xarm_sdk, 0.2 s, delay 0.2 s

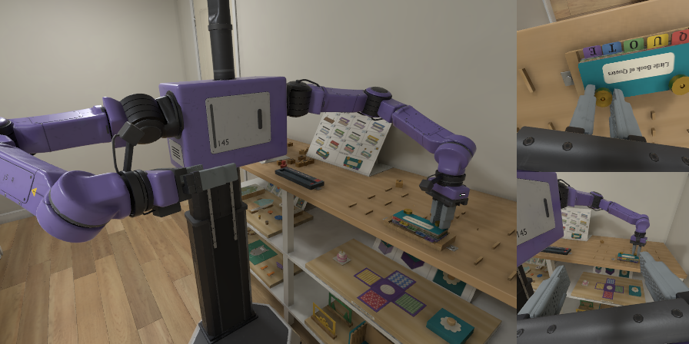R 371 -202 327, -18 98 -7, 95 19 23, 94. L 495 431 56, 0 0 -100, -93 37 0, 23. Base. Camera 821 -390 505, -79 50 -35, 55 83 -5
right.set_servo_cartesian([371.0, -202.4, 327.2, 106.9, -76.1, 173.9])
right.set_gripper_position(850)
left.set_servo_cartesian([494.9, 430.6, 56.1, 179.8, -0.1, -111.5])
left.set_gripper_position(205)
base.move(0.0, 0.0, 0.0)

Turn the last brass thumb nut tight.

right.set_servo_cartesian([371.3, -202.2, 327.1, 106.8, -76.1, 174.0])
left.set_servo_cartesian([495.0, 430.4, 56.0, 179.7, -0.1, -136.4])
left.set_gripper_position(0)
base.move(0.1, 0.0, 0.0)
